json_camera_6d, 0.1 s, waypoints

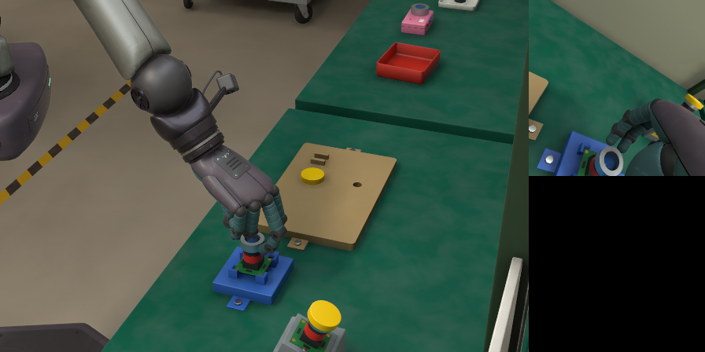R -15 81 1173, 6 83 55, 83 26 -48, 33, tips 15 20 125, 24 68 126, 6 69 125, -10 43 56, -22 42 51. Camera 1577, -3 -84 -54
{"arm": {"position": [-0.015, 0.081, 1.173], "rotation": [0.548, -0.484, 0.682, 0.835, 0.262, -0.484], "gripper": 0.033, "thumb": [0.015, 0.020, 0.125], "index": [0.024, 0.068, 0.126], "middle": [0.006, 0.069, 0.125], "ring": [-0.010, 0.043, 0.056], "little": [-0.022, 0.042, 0.051]}}

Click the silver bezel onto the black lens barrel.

{"arm": {"position": [-0.015, 0.072, 1.168], "rotation": [0.548, -0.484, 0.682, 0.835, 0.262, -0.485], "gripper": 0.036, "thumb": [0.015, 0.022, 0.125], "index": [0.024, 0.072, 0.125], "middle": [0.006, 0.071, 0.125], "ring": [-0.010, 0.043, 0.059], "little": [-0.022, 0.042, 0.054]}}
